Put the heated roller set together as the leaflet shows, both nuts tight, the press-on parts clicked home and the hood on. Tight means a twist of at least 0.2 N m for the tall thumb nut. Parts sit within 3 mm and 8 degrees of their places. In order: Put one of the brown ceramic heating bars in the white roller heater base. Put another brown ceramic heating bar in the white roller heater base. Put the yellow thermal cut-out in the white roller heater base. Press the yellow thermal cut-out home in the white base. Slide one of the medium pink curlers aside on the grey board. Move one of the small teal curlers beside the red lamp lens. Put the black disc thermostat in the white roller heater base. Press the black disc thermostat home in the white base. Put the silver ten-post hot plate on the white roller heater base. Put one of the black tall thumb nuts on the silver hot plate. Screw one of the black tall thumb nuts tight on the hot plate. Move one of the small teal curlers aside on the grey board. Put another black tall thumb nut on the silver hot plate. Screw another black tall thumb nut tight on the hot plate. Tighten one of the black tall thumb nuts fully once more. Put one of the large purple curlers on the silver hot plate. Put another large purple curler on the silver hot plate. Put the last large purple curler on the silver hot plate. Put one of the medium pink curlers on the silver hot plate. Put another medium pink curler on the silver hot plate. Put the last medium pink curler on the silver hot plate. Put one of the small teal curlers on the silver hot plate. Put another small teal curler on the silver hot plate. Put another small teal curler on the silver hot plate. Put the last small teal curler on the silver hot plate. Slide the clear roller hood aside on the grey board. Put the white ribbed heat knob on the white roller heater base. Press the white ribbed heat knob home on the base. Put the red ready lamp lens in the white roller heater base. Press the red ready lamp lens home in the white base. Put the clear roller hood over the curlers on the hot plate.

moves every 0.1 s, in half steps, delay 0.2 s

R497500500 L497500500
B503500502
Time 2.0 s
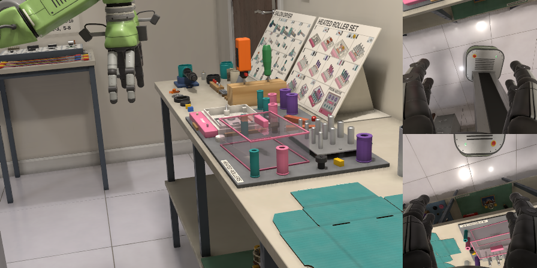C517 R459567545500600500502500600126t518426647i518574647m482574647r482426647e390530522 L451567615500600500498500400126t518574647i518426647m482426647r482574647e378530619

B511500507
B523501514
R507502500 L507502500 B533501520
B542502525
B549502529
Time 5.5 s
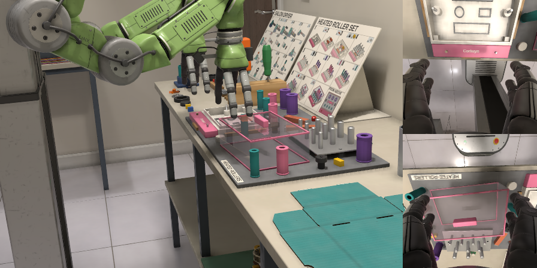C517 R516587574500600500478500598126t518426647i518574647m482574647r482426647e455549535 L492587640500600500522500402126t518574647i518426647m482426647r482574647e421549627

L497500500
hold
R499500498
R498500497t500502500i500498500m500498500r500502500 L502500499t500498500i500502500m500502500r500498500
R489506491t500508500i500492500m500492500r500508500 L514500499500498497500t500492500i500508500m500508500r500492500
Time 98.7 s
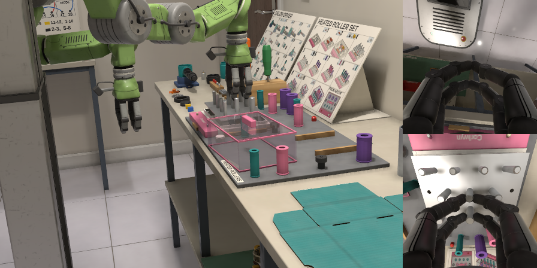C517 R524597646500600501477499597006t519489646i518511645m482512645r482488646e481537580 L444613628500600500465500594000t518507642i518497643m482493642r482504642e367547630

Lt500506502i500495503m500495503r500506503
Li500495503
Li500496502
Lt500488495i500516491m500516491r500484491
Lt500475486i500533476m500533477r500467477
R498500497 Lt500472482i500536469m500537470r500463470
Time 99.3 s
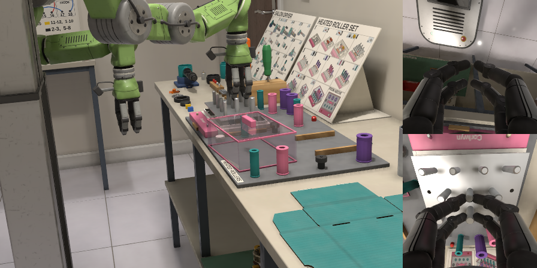C517 R524597646500600501477499597006t519489646i518511645m482512645r482488646e481537580 L444613628500600500465500594000t518510643i518496644m482492643r482506643e367547630

R497502500 Lt500479487i500529478m500529479r500471479
R497504500498502501500 Lt500486492i500521486m500521487r500480487
R499504498 Lt500493496i500512493m500513494r500488494
R499506498500500500500 Lt500500499i500503499m500503499r500498499
R499504498 Lt500506502i500494503m500495503r500506503
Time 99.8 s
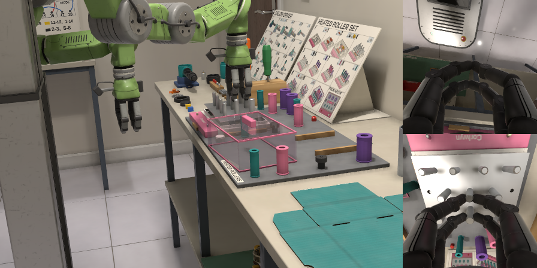C517 R524598646500600500478500598006t519489646i518511645m482512645r482488646e482537581 L444613628500600500465500594000t518508642i518497643m482493642r482504641e367547630

R498508497
R499508498t500521489i500473485m500469481 Li500496502
R499506498 Lt500489496i500514493m500514493r500486493
R499504498 Lt500476487i500532478m500532479r500469479
R498506497 Lt500471482i500538469m500537470r500463470
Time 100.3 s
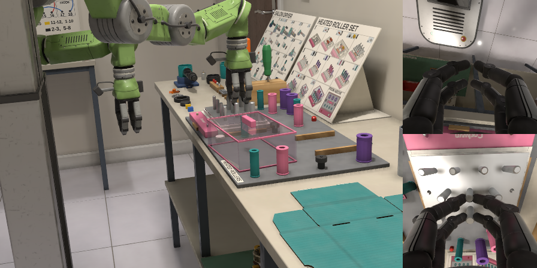C517 R524601646500600500478500598006t518489646i518511645m482512645r482488646e481537581 L444613628500600500465500594004t518513644i518493645m482489645r482509644e367547630

R498506497 Lt500478487i500530478m500529479r500471479
R499506498 Lt500486492i500522486m500521487r500479487
R499506498 Lt500493496i500513493m500512494r500488494
Lt500499499i500504498m500503499r500497499
R498502497 Lt500505502i500495503m500495503r500506503
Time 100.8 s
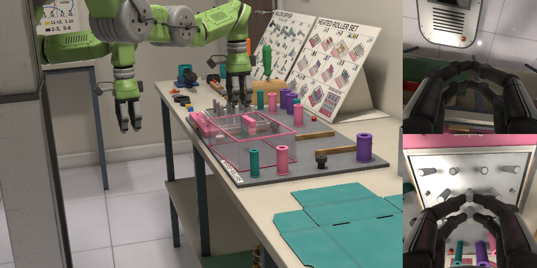C517 R524603646500600500478500598006t518489646i518511645m482512645r482488646e482538581 L444613628500600500465500594000t518507642i518497643m482494642r482504641e367547630

hold
hold
Lt500489495i500516491m500516492r500484492
Lt500476486i500533476m500533478r500467478
Lt500472482i500537469m500537471r500463471
